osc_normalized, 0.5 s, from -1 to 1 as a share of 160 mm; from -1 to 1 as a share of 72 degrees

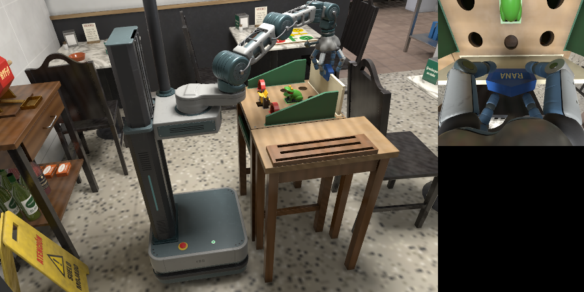R 723 211 157, 12 0 -99, 71 70 8, 84, tips 0 -52 157, 51 0 157, 0 51 157, -52 0 157. Base. Camera 71 -1176 761, 6 81 -58, 99 -12 -6

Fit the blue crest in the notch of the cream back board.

[-0.242, -0.069, 0.372, 0.000, 0.000, 0.000, -1.00, 0.000, -0.167, 0.006, 0.158, 0.000, 0.009, 0.000, 0.165, 0.009, -0.158, 0.000, 0.009, 0.000, 0.000, 0.000]
